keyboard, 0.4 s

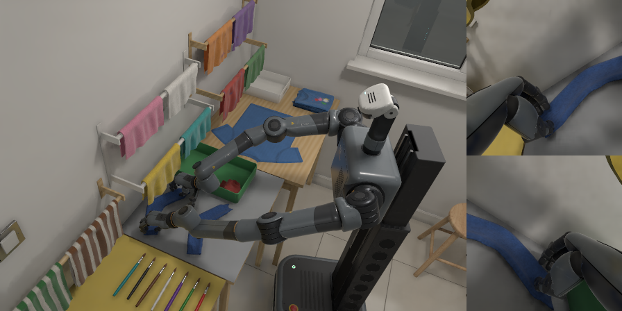R -162 1323 1155, -26 95 18, -78 -31 54, 23, tips 17 29 123, 25 68 125, 6 68 125, -15 69 121. L -244 1324 953, -30 95 8, 92 31 -22, 20, tips 17 -31 123, 25 -67 125, 6 -67 125, -14 -68 121. Base. Camera 1346, 5 68 73, 100 -7 0

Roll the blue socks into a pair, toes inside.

R> d18 f3 s7 k5 e1 l7 z7 thumb 0 -2 0 L> d18 f3 s8 k2 q1 l8 z9 thumb -1 3 1
